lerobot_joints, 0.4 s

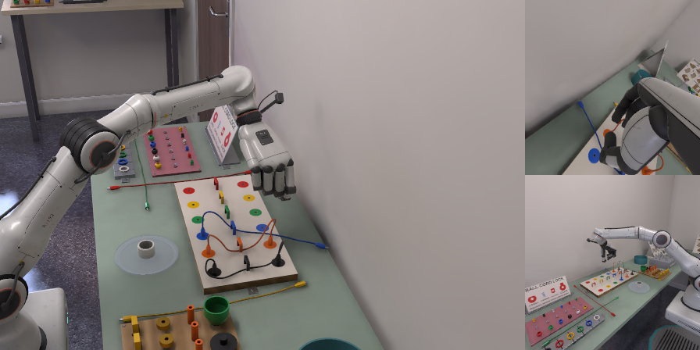R joints -28 41 52 -78 115 65, 727 179 133, 6 -4 -100, 25 -97 6, 11, tips 24 43 154, 25 90 157, 9 61 105, -14 57 94, -30 55 84. Torso joints 333. Base. Camera 301 -1042 1002, 26 81 -53, 96 -28 4
{"j1.pos": -27.6, "j2.pos": 40.7, "j3.pos": 52.0, "j4.pos": -78.1, "j5.pos": 115.4, "j6.pos": 65.2, "grip.pos": 8, "thumb_x.pos": 24.2, "thumb_y.pos": 43.2, "thumb_z.pos": 154.3, "index_x.pos": 24.5, "index_y.pos": 90.2, "index_z.pos": 156.8, "middle_x.pos": 8.9, "middle_y.pos": 61.4, "middle_z.pos": 105.0, "ring_x.pos": -13.8, "ring_y.pos": 56.7, "ring_z.pos": 93.7, "little_x.pos": -30.3, "little_y.pos": 55.4, "little_z.pos": 84.4, "t1.pos": 333.1, "forward.pos": 0.0, "left.pos": 0.0, "turn_left.pos": 0.0}

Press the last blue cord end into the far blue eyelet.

{"j1.pos": -23.2, "j2.pos": 50.5, "j3.pos": 40.1, "j4.pos": -81.5, "j5.pos": 118.7, "j6.pos": 79.9, "grip.pos": 8, "thumb_x.pos": 23.7, "thumb_y.pos": 43.6, "thumb_z.pos": 154.3, "index_x.pos": 24.7, "index_y.pos": 90.4, "index_z.pos": 157.0, "middle_x.pos": 8.8, "middle_y.pos": 61.9, "middle_z.pos": 104.6, "ring_x.pos": -13.8, "ring_y.pos": 56.6, "ring_z.pos": 93.7, "little_x.pos": -29.5, "little_y.pos": 55.6, "little_z.pos": 84.0, "t1.pos": 333.1, "forward.pos": 0.0, "left.pos": 0.0, "turn_left.pos": 0.0}
